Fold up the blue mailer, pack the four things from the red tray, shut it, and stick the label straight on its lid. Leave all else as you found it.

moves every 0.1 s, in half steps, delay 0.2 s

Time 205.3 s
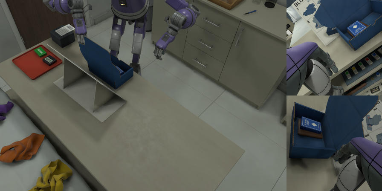C551 R417750561500600500522500402083t515498624i520595625m503595625r487595621e359727632 L531748530500600500573500568032t515477624i521430625m504429625r487429622e582728604

B498527456
B498531449
B498533445
B498536441
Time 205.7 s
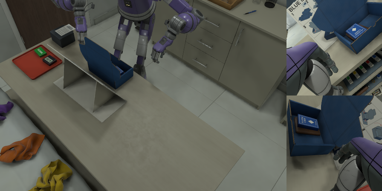C551 R417750567500600500509500400083t515498624i520595625m503595625r487595621e368727645 L526748521500600500581500559032t515477624i521430625m504429625r487429622e587728589

B498536441
B498536440
B498535440
B498533446
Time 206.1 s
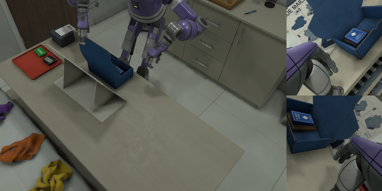C551 R419750576500600500489500401083t515498624i520595625m503595625r487595621e384727661 L516748510500600500591500541032t515477624i521430625m504429625r487429622e589728566

B498530451
L498500500 B498526456
B499522464
B499516473
